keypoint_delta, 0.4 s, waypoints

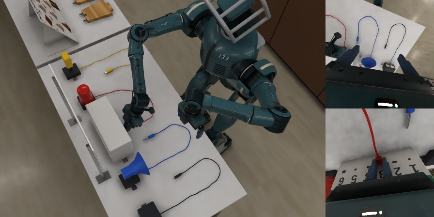R -163 1497 697, -37 91 -21, 50 0 -87, 16. L 117 1231 586, 0 100 0, 58 0 -82, 110. Base. Camera 1557, 1 88 47, 100 -1 0

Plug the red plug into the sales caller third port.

R500501500494500514507500491 L500500500 B500500500
